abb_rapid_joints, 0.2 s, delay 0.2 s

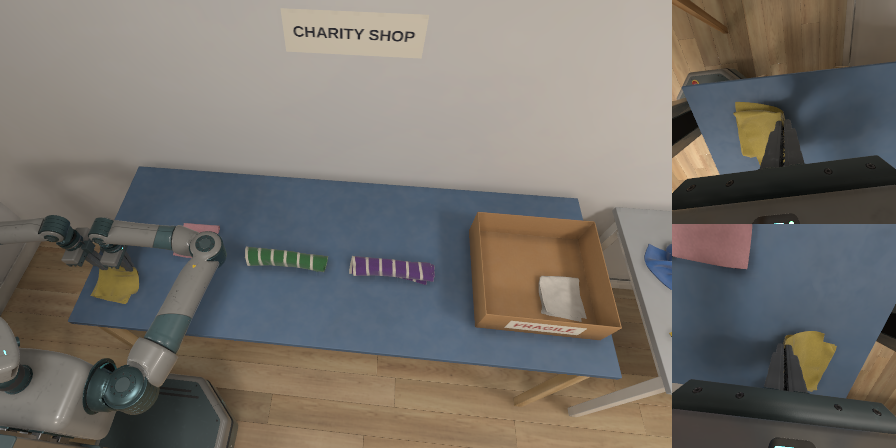R joints 89 16 -84 108 91 -89 0, 514 43 880, -1 12 -99, -100 -4 1, 3. L joints 93 41 -89 121 95 -85 -8, 510 139 880, 0 -12 -99, 100 4 -1, 3. Torso joints 594. Base. Camera -73 -807 2245, 53 7 -85, 11 -99 -2
T_ROB_R: MoveAbsJ [89.3,15.7,-84.4,107.7,91.2,-88.5,-0.2], vmax, fine, tool0;
T_ROB_R: g_MoveTo 2.7;
T_ROB_L: MoveAbsJ [92.9,41.0,-88.6,120.8,94.6,-84.8,-7.7], vmax, fine, tool0;
T_ROB_L: g_MoveTo 3.2;
Set_torso [594.0];
Set_base [0.0,0.0,0.0];

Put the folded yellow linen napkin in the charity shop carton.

T_ROB_R: MoveAbsJ [92.5,15.8,-81.6,108.9,94.8,-90.7,2.1], vmax, fine, tool0;
T_ROB_R: g_MoveTo 5.7;
T_ROB_L: MoveAbsJ [96.5,40.7,-86.1,121.3,99.1,-87.7,-7.0], vmax, fine, tool0;
T_ROB_L: g_MoveTo 5.1;
